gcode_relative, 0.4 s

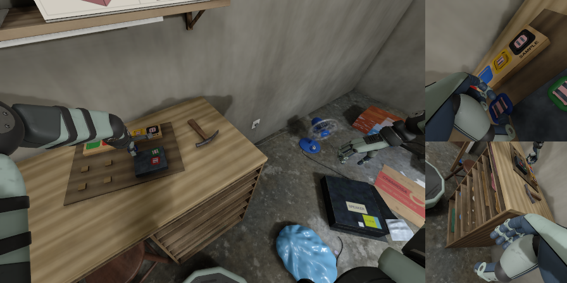R 416 -540 90, -4 -2 -100, 31 95 -3, 42, tips 13 12 104, 18 66 105, 3 66 105, -11 67 102. L 607 238 55, -1 0 -100, -92 -39 1, 16, tips 14 -19 91, 14 -59 91, 5 -38 54, -8 -36 48. Base. Head -8 48. Camera 132 -13 589, 66 -9 -74, -14 -99 0

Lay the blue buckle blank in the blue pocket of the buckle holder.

T1 G91 G1 X0.3 Y0.3 Z0.0 A0.0 B0.0 C0.0 S41.8
T2 G91 G1 X65.8 Y40.1 Z-4.5 A0.1 B0.1 C-7.7 S1.4
T2 M100 (middle) 0.0 0.0 -2.2
T2 M100 (ring) 0.0 0.0 -0.9
